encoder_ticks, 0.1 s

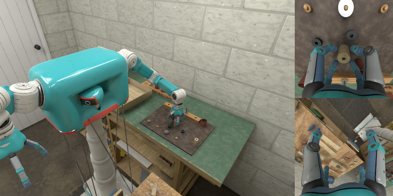R joints 85 105 -59 127 115 -101 -43, 298 -379 454, 1 -9 -100, 2 100 -9, 126, tips 0 -73 123, 72 0 123, 0 72 123, -72 0 123. L joints -6 50 -8 112 47 -94 64, 301 460 55, 0 0 -100, -71 -71 0, 47, tips 0 30 123, 30 0 123, 0 -30 124, -30 0 123. Torso joints 625. Base. Camera 775 -360 901, -55 61 -58, 75 66 -1
3013,3238,1377,3497,3362,900,1555,126,0,-73,123,72,0,123,0,72,123,-72,0,123,1985,2612,1960,3318,2580,983,2781,47,0,30,123,30,0,123,0,-30,124,-30,0,123,625,0,0,2048

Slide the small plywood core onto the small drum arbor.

3013,3238,1376,3497,3361,901,1554,126,0,-73,123,72,0,123,0,72,123,-72,0,123,1985,2611,1959,3315,2578,987,2779,47,0,30,123,30,0,123,0,-30,124,-30,0,123,625,0,0,2048
